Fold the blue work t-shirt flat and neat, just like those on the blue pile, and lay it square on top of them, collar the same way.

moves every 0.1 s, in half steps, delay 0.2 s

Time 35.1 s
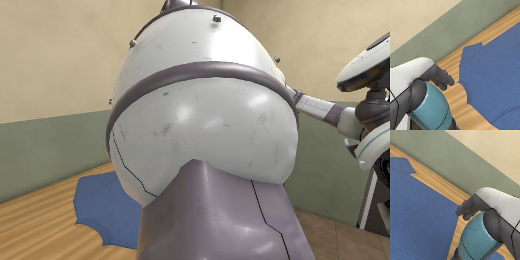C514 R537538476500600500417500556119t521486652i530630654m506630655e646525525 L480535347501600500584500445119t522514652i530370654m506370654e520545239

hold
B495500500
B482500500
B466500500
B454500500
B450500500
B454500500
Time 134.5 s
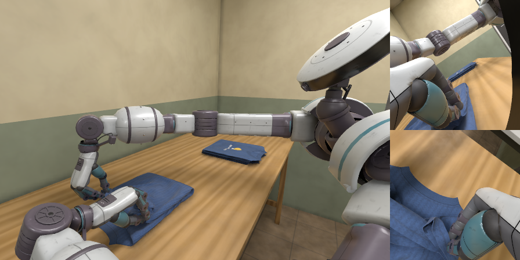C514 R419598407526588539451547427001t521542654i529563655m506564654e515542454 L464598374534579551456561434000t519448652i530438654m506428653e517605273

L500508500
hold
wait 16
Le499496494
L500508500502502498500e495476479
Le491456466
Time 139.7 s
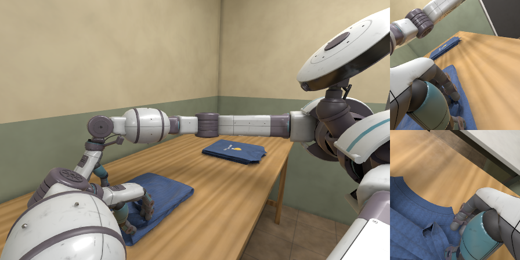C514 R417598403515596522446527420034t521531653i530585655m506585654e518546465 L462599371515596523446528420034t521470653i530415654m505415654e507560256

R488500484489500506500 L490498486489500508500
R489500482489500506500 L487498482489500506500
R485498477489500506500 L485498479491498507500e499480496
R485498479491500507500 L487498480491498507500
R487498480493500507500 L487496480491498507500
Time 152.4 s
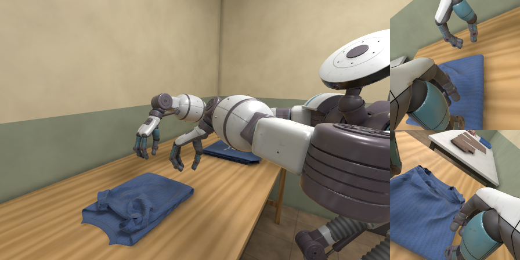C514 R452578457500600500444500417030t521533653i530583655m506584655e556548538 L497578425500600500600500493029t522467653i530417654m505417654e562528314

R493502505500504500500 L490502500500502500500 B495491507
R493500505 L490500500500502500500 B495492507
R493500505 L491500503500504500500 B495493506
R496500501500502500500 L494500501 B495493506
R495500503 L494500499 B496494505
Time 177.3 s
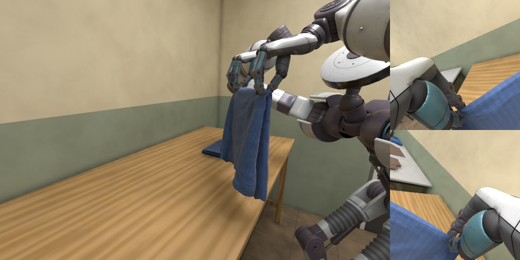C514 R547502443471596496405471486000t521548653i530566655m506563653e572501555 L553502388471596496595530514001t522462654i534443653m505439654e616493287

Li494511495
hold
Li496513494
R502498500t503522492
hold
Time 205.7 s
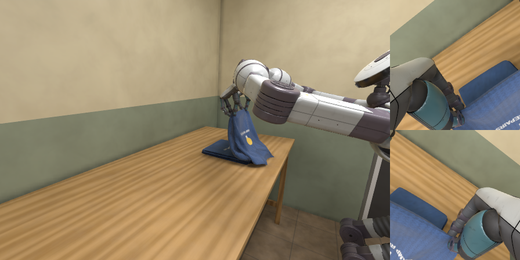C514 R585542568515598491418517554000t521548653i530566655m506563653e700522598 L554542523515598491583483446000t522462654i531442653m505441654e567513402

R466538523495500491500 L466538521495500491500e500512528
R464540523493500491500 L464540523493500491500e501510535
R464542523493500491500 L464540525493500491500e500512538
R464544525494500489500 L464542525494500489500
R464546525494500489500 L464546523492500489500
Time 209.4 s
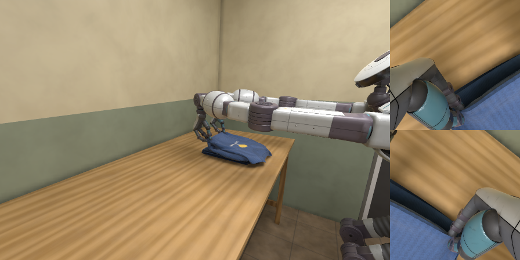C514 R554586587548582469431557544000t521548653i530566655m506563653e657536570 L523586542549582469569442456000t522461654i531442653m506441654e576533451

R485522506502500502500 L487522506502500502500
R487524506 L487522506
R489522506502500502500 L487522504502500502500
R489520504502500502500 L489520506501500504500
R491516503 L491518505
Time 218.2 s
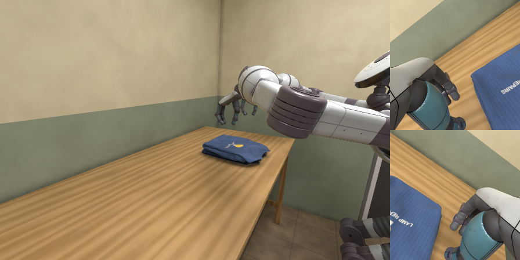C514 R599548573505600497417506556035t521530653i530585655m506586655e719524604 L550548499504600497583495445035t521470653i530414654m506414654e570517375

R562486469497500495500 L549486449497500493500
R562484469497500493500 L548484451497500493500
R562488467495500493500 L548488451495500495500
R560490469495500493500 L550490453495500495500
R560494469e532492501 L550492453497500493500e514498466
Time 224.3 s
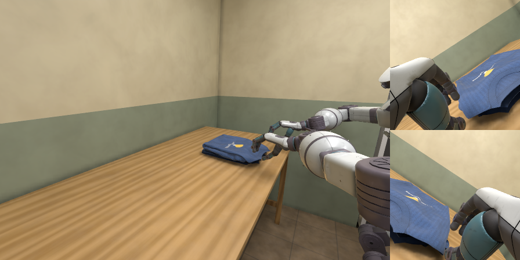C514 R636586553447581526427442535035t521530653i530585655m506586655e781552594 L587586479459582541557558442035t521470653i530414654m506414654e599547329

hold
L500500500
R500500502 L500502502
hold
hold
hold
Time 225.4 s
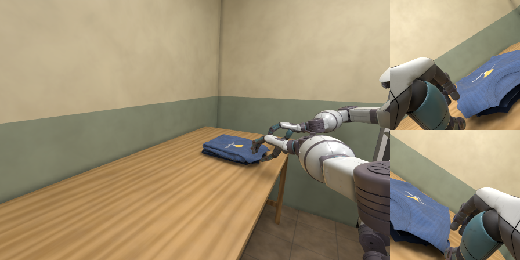C514 R635589554444578527429438533035t521530653i530585655m506586655e781555593 L586589481457578545555562444035t521470653i530414654m506414654e599551329

R495524505504498511500 L497524506511504508500
R495522503505498509500 L495522505509504506500
R495518503503498507500 L497518506507502505500
R498510502501498504500 L500512502
R500504500
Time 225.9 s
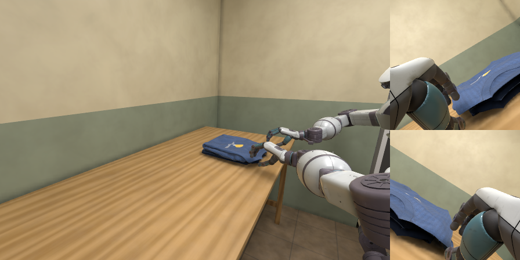C514 R633596555435570529436429528035t521530653i530585655m506586655e783561592 L585596483452570553547572448035t521470653i530414654m506414654e600557329

hold
hold
L498500502
R496504501e495494503 L497502504
R494508501 L495506505500502500500
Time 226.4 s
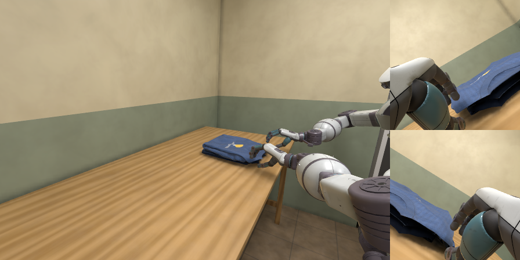C514 R632598555433569529437427527035t521530653i530585655m506586655e783562592 L585597483451568555546573449035t521470653i530414654m506414654e600558329

R492508501 L495508505
R492508501 L495506507
R492508501500500502500 L495504507
R491506503 L495504507
R491506503 L495506507
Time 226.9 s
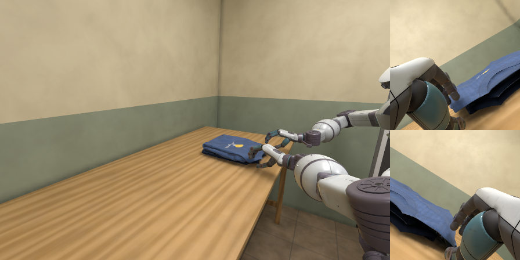C514 R631599556433569529437427527035t521530653i530585655m506586655e781562592 L583599485452568555545573449035t521470653i530414654m506414654e599559330

R489506502 L493506507
R489504502 L493504509
R489502504 L493500509
R489500504 L493500509
R489500502 L493500507
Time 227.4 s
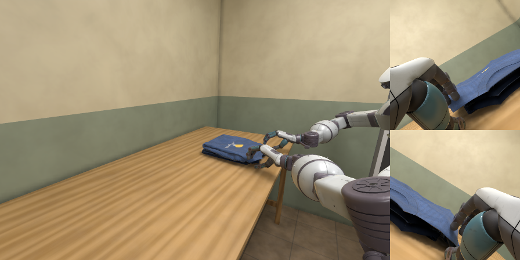C514 R628601556433568529438427527035t521530653i530585655m506586655e779564592 L582600487452568555545573449035t521470653i530414654m506414654e599560332

R489500502 L493500507
R491500505 L493500507
R491500507 L493500509
R489500504 L493500509
R489500504 L493500509e493490509
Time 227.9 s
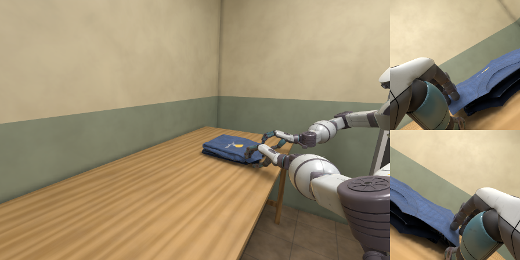C514 R625601557433568529438427527035t521530653i530585655m506586655e777565592 L580600489452568555545573449035t521470653i530414654m506414654e598561334

R489500504 L493500507e494492509
R489500504 L493500507
R489500504 L493500507
R491500505 L493500509
R491500505 L493500509
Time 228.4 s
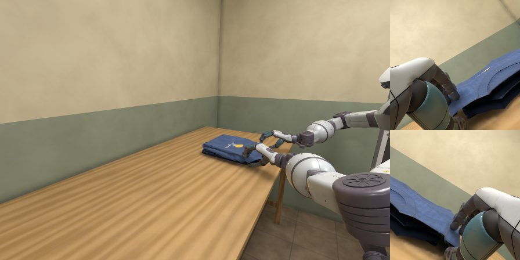C514 R622601559433568529438427527035t521530653i530585655m506586655e774565592 L578600491452568555545573449035t521470653i530414654m506414654e596560336

R489500504 L493500507
R489500504 L491500507
R493500505 L493500505
L497500504
R500500502
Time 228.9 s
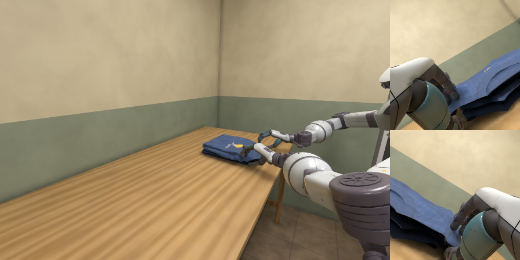C514 R619601560433568529438427527035t521530653i530585655m506586655e772566593 L575600493452568555545573449035t521470653i530415654m506414654e596560338

L500500500
Li500500501
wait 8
Li500499499
hold
hold
hold
hold
hold
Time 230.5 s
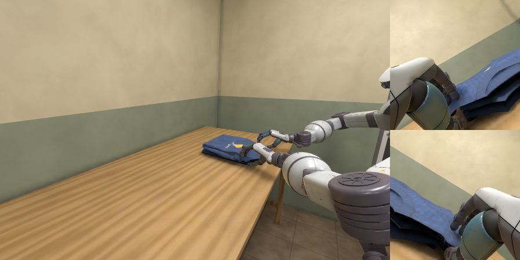C514 R619601560433568529438427527035t521530653i530585655m506586655e772566593 L575600494452568555545573449035t521470653i530414654m506414654e595560338

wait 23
Rt500503500i500496500m500496500 Lt500497500i500501500m500503500
R498500500t500505500i500495500m500495500 Lt500495500i500503500m500504500
Ri500494500m500495500 L500498500m500504500
Rt500504500i500494500m500495500 Lt500496500i500503500m500504500
Rt500503500i500494500m500495500 Lt500496500i500503500m500504500
Rt500503500i500494500m500495500 Lt500496500m500504500
Rt500504501i500493500m500495500 Lt500495500i500503500m500504500
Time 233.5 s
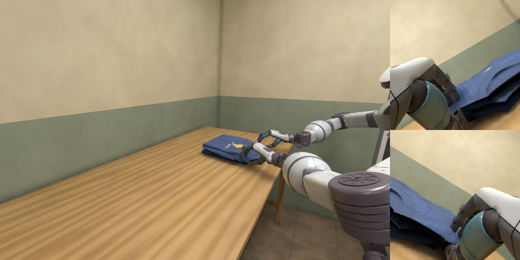C514 R619601560433568529438427527022t521536653i530578655m506579655e772566593 L575600494452568555545573449026t521465653i530418654m506419654e595560338

Rt500504500i500493499m500495500 Lt500495500i500503501m500505500
Rt500505500i500492499m500495500 Lt501494499i500503500m500505500
Rt500506500i500492499m500494500 Lt501494500i500505500m500505500
R500500500m500494500 Lt501494500i500506500m500505500
Rt500505500i500493500m500494500 Lt501494500m500505500
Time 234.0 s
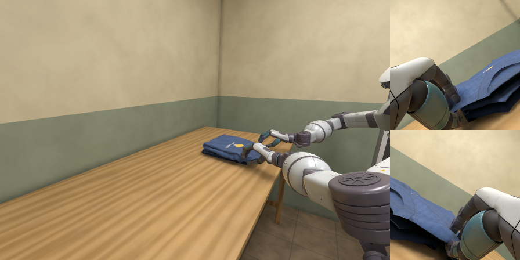C514 R619601560433568529438427527009t522541653i530571655m506571655e772566593 L575600493452568555545573449017t520461653i530421655m506426654e596560338

Rt500506499i500493499m500494499 Lt501492499i500507499m500505500
Rt500506500i500493499m500494500 L500502502t501492499i500508499m500506500
Rt500503499i500496499m500498499 Lt501492499i500503499m500506499
Rt500510497i500492497m500496498 Lt501492499m500507499
Rt501518495i499488496m501493497 Lt501492499m500507499
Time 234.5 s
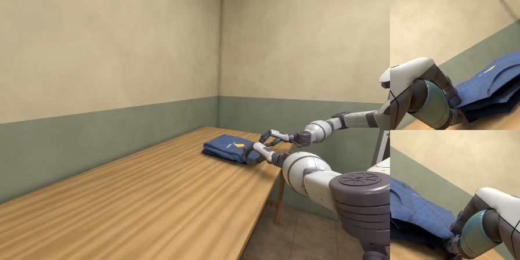C514 R619601561433568529438427527000t522545655i530565656m506563656e772566593 L575599493451568555545573449006t520456654i530426655m506432656e596560338

Rt502522493i499485494m501492497 Lt501492499
Lm500503498
Lt502488496i500507498m501505497
Lt503482494i500511497m501508496
Lt503479493i500513496m501509496
Lt503480493
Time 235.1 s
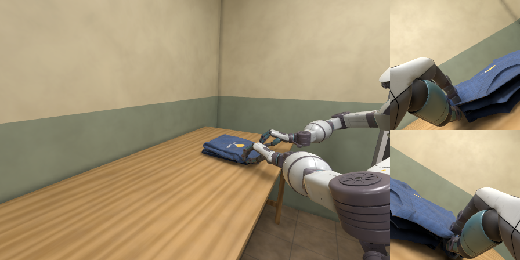C514 R619601561433568529438427527000t522546654i530564655m506562655e772566593 L575599493451568555545573449000t520451654i529426655m506435656e596560338

L502504502498502500500
hold
L502502502
R498498500
R496498499500500500500e495492503 L500502502
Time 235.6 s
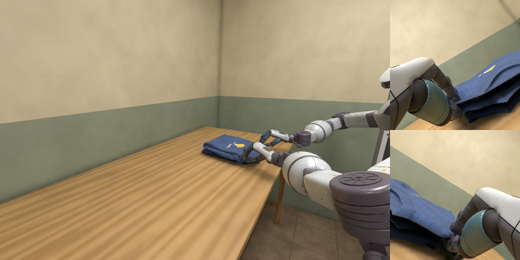C514 R619601561433568529438427527000t522546654i530564655m506562655e772566593 L575599493452568555545573449000t521450654i530428655m506435656e596560338

L500502502
hold
L502502502
R498498500 L502500502
hold
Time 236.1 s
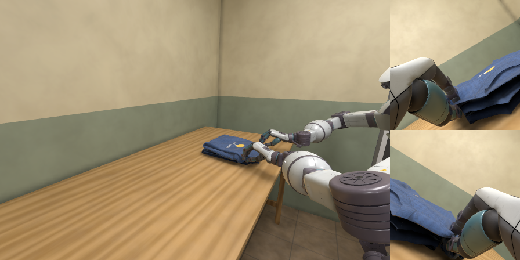C514 R619601561433568529438427527000t522546654i530564655m506562655e772565593 L575599494452568555545573449000t521450654i530428655m506435656e596560338

hold
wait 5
R500492500 L498496502500498500500
R498484500500500498500 L498486502
R498476502 L497478504498496498500
R496470501498502498500 L493474503496494497500t500487496i500506498m500507497
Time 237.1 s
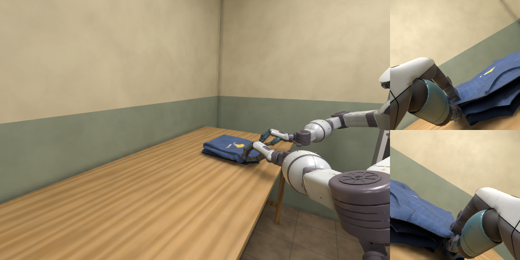C514 R619599561433568529438427527000t522546654i531564655m506562655e772564593 L575598494451568555545573449000t522449654i530429654m506436656e595560338

R495464503499502496500 L493470505496496497500t500491497i500504499m500505497e492478511
R493464503499502494500 L491466505497496495500e492474511
R491460505497502493500 L489464506495494495500e490472515
R489460506497504493500 L487464508493494495500m501506498
R484462510497504493500 L486464510493494495500
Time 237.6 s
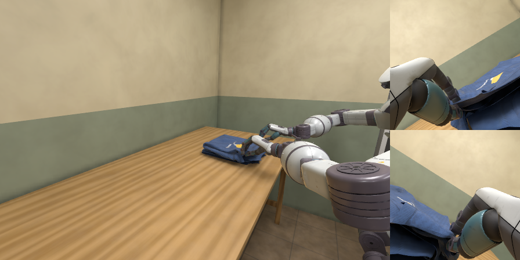C514 R617591561436571529435430529000t522546654i531564655m506562655e770560594 L573590495451571551550570449000t522450654i530429655m505436655e594555340

R482464509495504491500e475474504 L484466510495494495500
R482468509495504491500e475472504 L484470510495494495500
R484472510497504491500e479474505 L484474510495496493500
R486478510497504493500 L487480508495498495500
R489482506497502495500 L489484506495498495500
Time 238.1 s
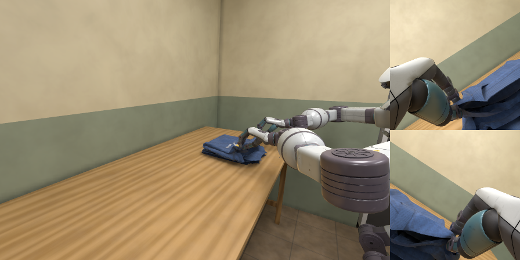C514 R613581564442577529432436534000t522546654i531564655m506562655e765554595 L569581497453576544556565448000t522450654i530430654m505437656e591548345

R493490503 L493488503
hold
hold
hold
hold
hold
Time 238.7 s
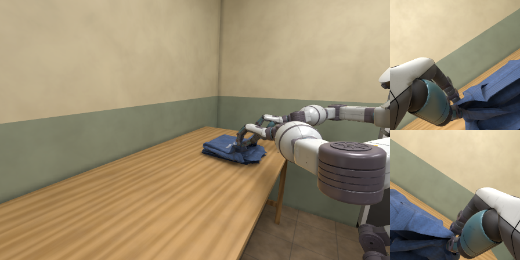C514 R611578565445579528430438536000t522546654i531564655m506562655e762551596 L567578498455579542558561447000t522450654i530430654m505437656e590545347

R500502502
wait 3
Rt501523492i498484494m500493496 Lt500489496
hold
hold
R500498502500502498500i500484493m501493496 L500500502
R495488503499502496500 L495490503498498498500
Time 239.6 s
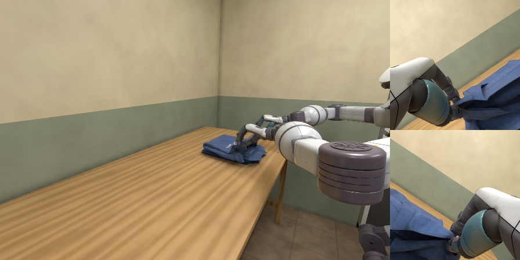C514 R611578565445579528430438536000t521546654i529564655m505562655e762551596 L567578498455579542558561447000t522450654i530430654m505437656e590545347

R491478505497502495500 L491478505496496497500
R489470506495502493500 L489468508495496495500e494470515
R487464508495502491500 L488464510493496493500
R482458509496502489500 L484460512491496493500t500488496i499505498
R478454513494502489500 L478458513491496491500t500489496
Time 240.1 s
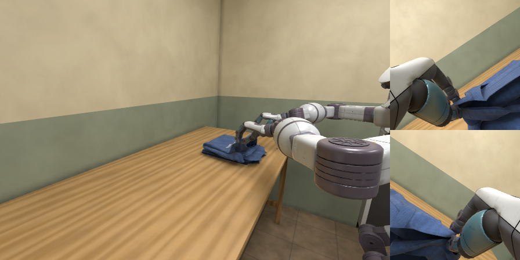C514 R610574566449581528428442538000t522547654i531565655m505561655e759548596 L566574499456581539561559447000t522450654i530430654m505437656e589542349

R473452514494504489500e467460501 L475452516492494489500t500488496
R471452516494504487500 L473450518490494488500t500489497i500504499e492454535
R469450519492504487500 L471450520490494488500t500487496i500505498m501506497e494450538
R468448521492504487500 L468450521490494488500t500488496
R466452521492504487500 L466454523490494488500t500486496i500506498
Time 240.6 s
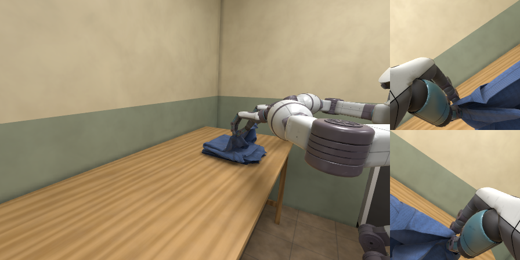C514 R604563570459588524424452543000t522547654i531565655m505561655e751539596 L560563503463588530569548445000t522450654i529430654m505437656e587532356

R462456522492504487500 L464456523490494488500t500488496i500505498
R460458524492504487500 L462458524491496491500t500489496m500505497
R462460524494504487500 L462460524491496491500t500487496i500506498m500506497
R464462523494504489500e471484493 L462464522493494491500t500489497i500505499e499470542
R464468523493502491500e456476487 L466466523493496491500t500488496e500472540
